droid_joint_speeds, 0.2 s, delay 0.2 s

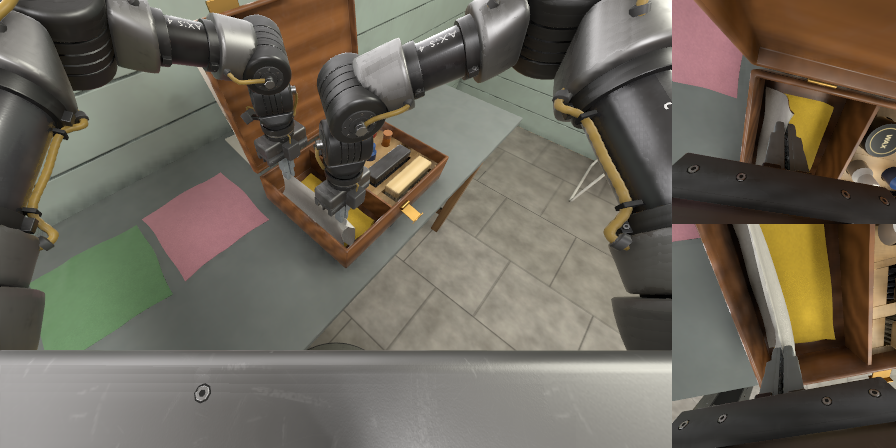R joints 108 0 -114 105 -62 11 149, 449 -13 110, 0 1 -100, 71 -70 0, 2. L joints 107 9 -122 83 -63 20 -151, 582 122 110, 0 0 -100, 71 -70 0, 2. Torso joints 702. Base. Head 0 57. Camera 120 0 585, 54 0 -84, 0 -100 0

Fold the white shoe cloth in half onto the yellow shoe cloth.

[-0.08, 0.06, -0.08, -0.08, 0.03, -0.06, -0.14, 0.99, -0.10, -0.14, -0.06, -0.26, 0.04, 0.05, -0.08, 0.98, 0.000, 0.000, 0.000, 0.00, 0.00, 0.00]
